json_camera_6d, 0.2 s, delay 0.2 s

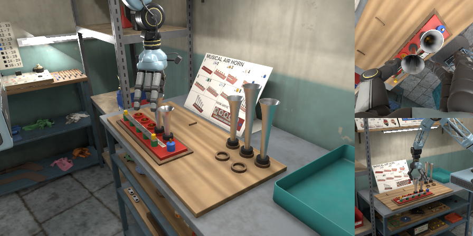R -79 -80 960, 4 91 42, -29 41 -86, 56, tips 0 -43 175, 30 104 172, 0 37 178, -30 104 172. Base. Camera 523, -4 -91 -42
{"arm": {"position": [-0.079, -0.080, 0.960], "rotation": [0.957, 0.086, -0.278, -0.289, 0.411, -0.865], "gripper": 0.056, "thumb": [0.000, -0.043, 0.175], "index": [0.030, 0.104, 0.172], "middle": [0.000, 0.037, 0.178], "ring": [-0.030, 0.104, 0.172]}, "base": [0.000, 0.000, 0.000]}

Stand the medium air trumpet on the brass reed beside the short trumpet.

{"arm": {"position": [-0.079, -0.082, 0.959], "rotation": [0.957, 0.086, -0.279, -0.289, 0.411, -0.865], "gripper": 0.073, "thumb": [0.000, -0.049, 0.176], "index": [0.030, 0.124, 0.158], "middle": [0.000, 0.047, 0.178], "ring": [-0.030, 0.123, 0.158]}, "base": [0.000, 0.000, 0.000]}
